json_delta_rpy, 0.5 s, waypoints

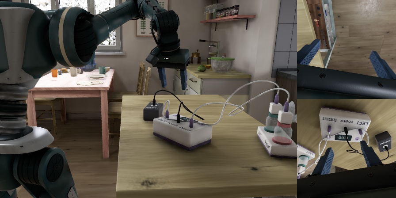R 132 -513 215, 38 -10 -92, 29 96 1, 60. L 414 -49 251, 0 0 -100, 0 100 0, 110. Base. Camera -712 -595 374, 95 19 -24, 20 -98 1

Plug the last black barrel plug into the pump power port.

{"done": true}
